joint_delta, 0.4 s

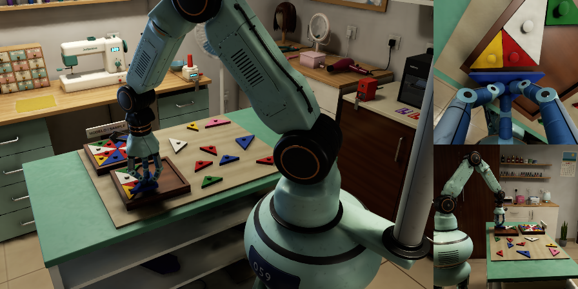R joints 72 29 115 10 35 102, 125 -428 75, 0 0 -100, -100 4 0, 9, tips 0 -10 147, 12 7 147, -12 7 146. Torso joints 301. Base. Camera 592 374 672, -60 -65 -48, -73 68 -1

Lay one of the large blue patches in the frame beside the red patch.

R489521498483480507491t500505498i493496497m507496497 B500500500
